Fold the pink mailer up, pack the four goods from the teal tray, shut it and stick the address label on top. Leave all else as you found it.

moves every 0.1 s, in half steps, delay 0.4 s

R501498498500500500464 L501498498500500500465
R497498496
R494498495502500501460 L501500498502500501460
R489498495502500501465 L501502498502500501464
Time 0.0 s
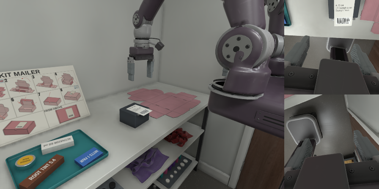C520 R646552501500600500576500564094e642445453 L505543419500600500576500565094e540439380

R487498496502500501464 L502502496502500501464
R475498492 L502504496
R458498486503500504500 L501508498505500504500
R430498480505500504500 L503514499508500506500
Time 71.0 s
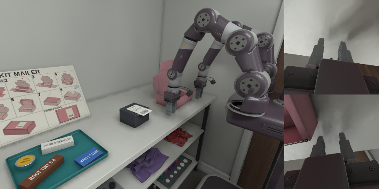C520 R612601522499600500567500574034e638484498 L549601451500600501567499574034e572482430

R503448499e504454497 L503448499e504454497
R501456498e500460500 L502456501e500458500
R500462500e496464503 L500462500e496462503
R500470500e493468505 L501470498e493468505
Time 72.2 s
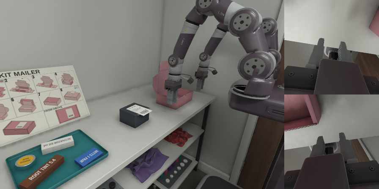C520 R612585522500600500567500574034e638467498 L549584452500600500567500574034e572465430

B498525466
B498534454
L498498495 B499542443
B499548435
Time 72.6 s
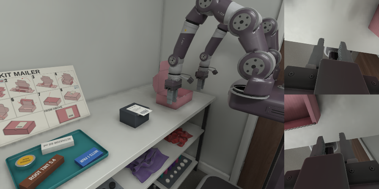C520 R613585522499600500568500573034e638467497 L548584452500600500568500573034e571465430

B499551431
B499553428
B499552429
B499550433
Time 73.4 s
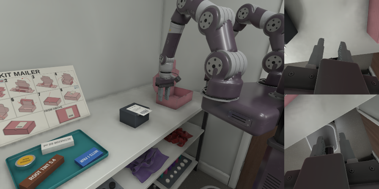C520 R623584503500600500590500543034e639467473 L538584462500600500590500544034e553465432

B499509488
R505498498
hold
hold
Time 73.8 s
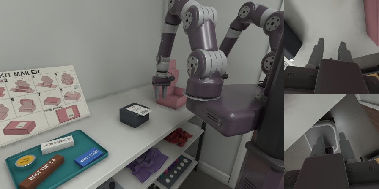C520 R625584496500600501595500530034e636467462 L534584467501600500595499530034e545465436

hold
R501480507502490501486 L468482465500474500524
R505464522505478504500 L436464431500448500500
R509472542506470505500 L423466416500440500500
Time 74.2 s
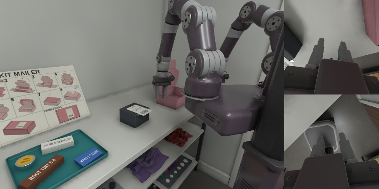C520 R626584495500600501596500529034e635467460 L535584467500600500596500529034e544465436

R512488562506466505500 L423478412500438500500
R517498584508460506500 L420486413497436501500
R523502595509456504500 L418488412497438501500
R526500599512458503500 L417490409497438501500
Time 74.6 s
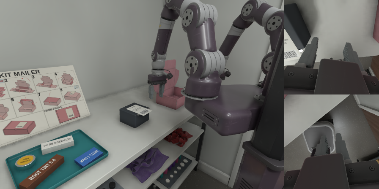C520 R626580499497600503592501540020e637465459 L525579458501600501585499552058e540461430

R523496591512464503500 L419494405496438503500
R513494555508480502500 L417496405496438503500
R505496518 L415498404497438501500
L416502402497438501500
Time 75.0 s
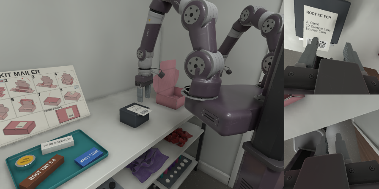C520 R630579518492599506575502566020e641470467 L508576439501600501552498586058e530457417

R501498498500500500500 L417506400496436503500
L419512401496438503500
L419514401496438503500
L418516398497438501500
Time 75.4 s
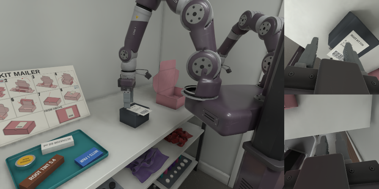C520 R633579528490599509566500575020e643474472 L489576418501600501507499600058e520457405

L418518398497438501500
L414518397496438503500
L414514397496438503500
L414512398499440502500
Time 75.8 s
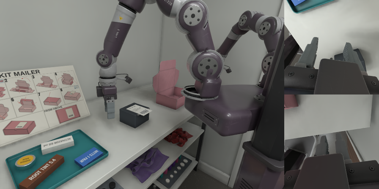C520 R633579528489599509566500575020e643475472 L471579397501600501460499592058e510462393

R503500499 L414510398499446502500
L410508397496460503500
L417504405496476503500
L449502440499488502500
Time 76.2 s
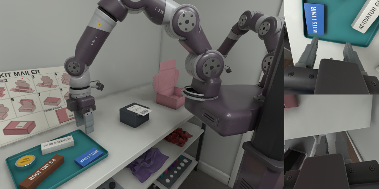C520 R632579528490599509566500575020e643475472 L452583374501600501423500563058e499472380

L485500480499496502500
hold
L502496501
L500498500499500502500
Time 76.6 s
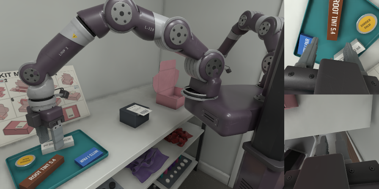C520 R632579528490599509566500575020e643475472 L434585354501600501409501541058e490487368

hold
L501498498
R504498497
hold
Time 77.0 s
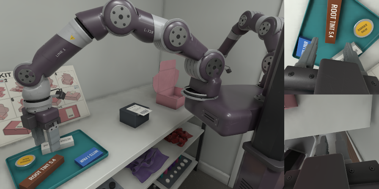C520 R633579528490599509566500575020e644475472 L433585353501600500408500540058e489489367

hold
hold
L496526480500496500495
L491552463500490500491
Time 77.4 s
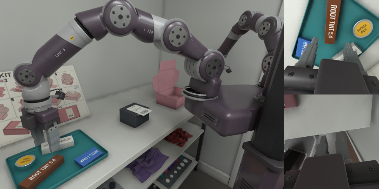C520 R633579528490599509566500575020e643475472 L433585353500600500408500540058e489489367

L491560463500490500500
L494556471499490502500
L498548486
L502540496
L503530499
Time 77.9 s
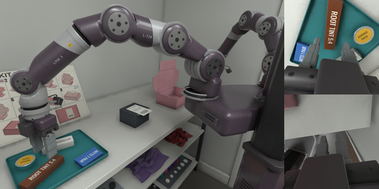C520 R633579528490599509566500575020e643475472 L432590349501600500407501537049e487495365

L501518498
hold
L503500499
hold
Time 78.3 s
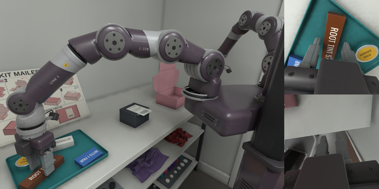C520 R633579527490599509566500575020e644475472 L431602345501600500406501533049e485505362

hold
L503496499500500500476
hold
hold
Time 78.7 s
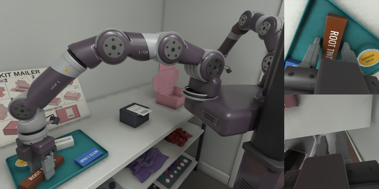C520 R633579527490599509566500575020e644474472 L431605345500600500406500533049e485507362

hold
hold
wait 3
L500496500
L500484500
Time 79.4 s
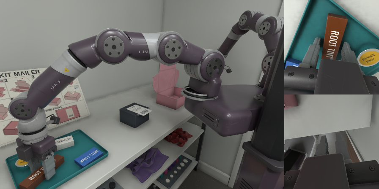C520 R633579527490599509566500575020e644474472 L431604345500600500406500533037e485507362

L503468499502500501490
L503460499
L504464500
L503478499
hold
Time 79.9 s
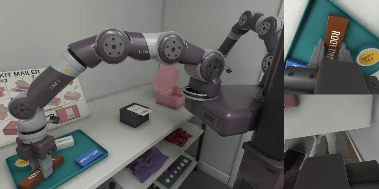C520 R633579527490599509566500575020e644475472 L431603345500600500406500533031e485506362

hold
hold
L503496499
hold
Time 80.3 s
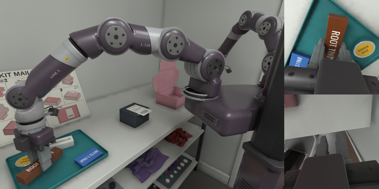C520 R633579527490599509566500575020e644475472 L431597345500600500406500533031e486501362

hold
hold
hold
hold
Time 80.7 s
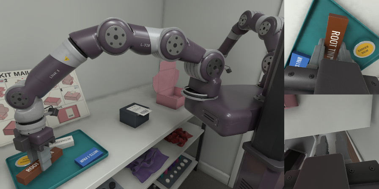C520 R633579527490599509566500575020e644474472 L431597345500600500406500533031e486501362

L503496499
hold
L503496499
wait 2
L531474537500514500500
L559452575500530500500
L574448591500534500500
L577460593501534498500
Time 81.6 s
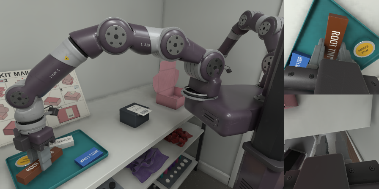C520 R633579527490599509566500575020e644474472 L431596345500600500406500533031e486501362

L577468593501534498500
L578472591502534496500
L580472592502534496500
L581472590501532498500
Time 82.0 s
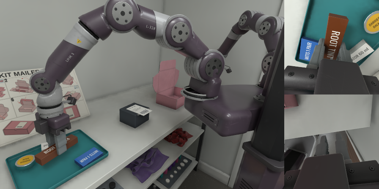C520 R633579527490599509566500575020e644475472 L441589358499600500413499549031e492484370

L583472591501534498500
L583474591501536498500
L584476589503534499500
L584476587504534497500
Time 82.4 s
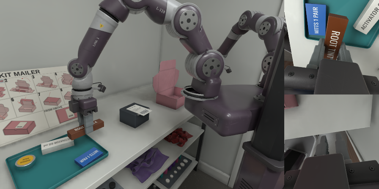C520 R632579527490599509566500575020e643474472 L458583379500600500428500570031e501470382

Re500502500 L584478587502534496500e546468547
L584480589501534498500
L586482588503534499500
L587484586503534499500
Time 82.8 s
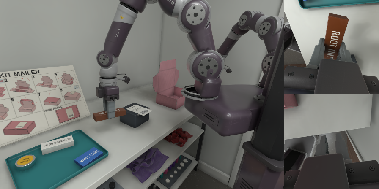C520 R633579528490599509566500575020e643474472 L476578399499600499449500586031e512461393

L586484588504534497500
L584486589504534497500
L585490590502534496500
L584492589502534496500
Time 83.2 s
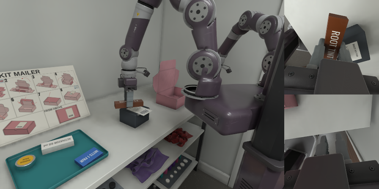C520 R633579528490599509566500575020e643475472 L494574419499600499472501596031e524455404

L583496591504534497500
L583498591504534497500
L582500593503536499500
L581502595501536498500
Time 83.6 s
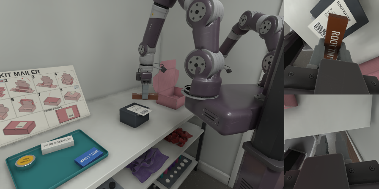C520 R633579528490599509566500575020e643474472 L513571438499600499498501600031e535453413

L578506596502534496500
L577510597504534497500
L576512596504534497500
L574514596504534497500
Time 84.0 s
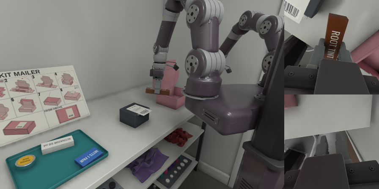C520 R633579528490599509566500575020e643474472 L531571458499600499524501597031e545455424

L572518599503530499500
L570522598503524499500
L567534597503518499500
L560540587503510499500
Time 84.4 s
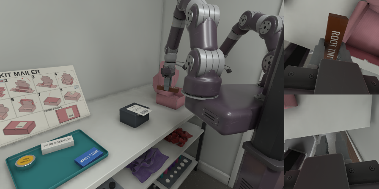C520 R633579528490599509566500575020e643474472 L548573480499600499549501587031e553462437

L536528550
L512510517504502497500
hold
L499496497
